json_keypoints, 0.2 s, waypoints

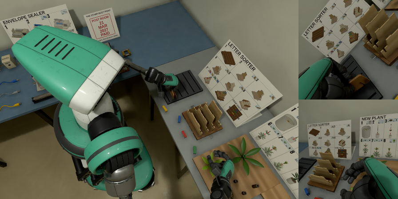R 406 -363 218, 5 71 -70, 100 -7 -1, 19, tips 15 30 124, 23 64 125, 6 64 125, -10 40 66, -21 40 60. L 454 57 130, 9 7 -99, -97 22 -7, 0, tips 15 -40 124, 23 -54 125, 6 -54 125, -10 -42 56, -22 -42 51. Base. Camera 86 -406 1058, 21 44 -87, 89 -46 -2
{"right": {"points": [400.3, -447.7, 302.1, 386.6, -361.1, 217.8, 425.4, -363.9, 217.6], "thumb": [15.0, 30.2, 124.2], "index": [23.5, 64.1, 125.5], "middle": [6.0, 63.9, 125.5], "ring": [-10.1, 39.9, 65.7], "little": [-21.4, 39.6, 59.7]}, "left": {"points": [443.1, 48.6, 249.6, 444.3, 59.6, 129.7, 463.8, 55.3, 131.2], "thumb": [15.2, -40.5, 123.9], "index": [23.4, -54.0, 125.3], "middle": [6.4, -54.3, 124.5], "ring": [-9.7, -42.0, 56.2], "little": [-21.7, -41.7, 51.2]}, "base": [0.0, 0.0, 0.000]}

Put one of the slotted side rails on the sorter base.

{"right": {"points": [400.5, -447.9, 302.3, 387.1, -361.3, 218.1, 425.2, -364.1, 217.9], "index": [23.5, 63.9, 125.1], "middle": [6.0, 63.2, 125.0], "ring": [-10.1, 39.9, 65.5], "little": [-20.9, 39.1, 59.4]}, "left": {"points": [447.8, 20.2, 296.3, 450.7, 30.9, 176.4, 469.3, 23.6, 177.8], "thumb": [17.2, -60.5, 115.7], "index": [21.6, -44.3, 121.6], "middle": [5.5, -45.9, 120.3], "ring": [-10.6, -43.5, 55.5], "little": [-21.3, -41.7, 51.2]}}
